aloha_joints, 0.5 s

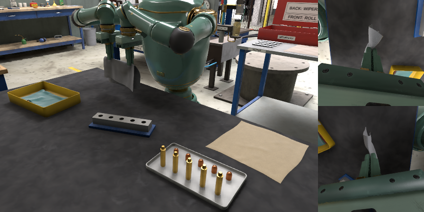R joints 103 30 -78 121 137 -124 44, 424 -89 190, 1 0 -100, -100 -2 -1, 2. L joints 98 23 -73 118 141 -134 54, 424 62 192, 0 0 -100, 100 1 0, 2. Torso joints 194. Base. Camera 1097 887 486, -65 -62 -44, -69 72 0
[1.713, 0.409, -1.270, 2.054, 2.454, -2.345, 0.942, 0.02, 1.803, 0.525, -1.366, 2.116, 2.391, -2.167, 0.760, 0.02, 0.194, 0.000, 0.000, 0.000]

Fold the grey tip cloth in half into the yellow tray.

[1.712, 0.411, -1.269, 2.056, 2.454, -2.345, 0.941, 0.02, 1.804, 0.523, -1.367, 2.115, 2.392, -2.167, 0.762, 0.02, 0.194, 0.000, -0.127, -0.002]
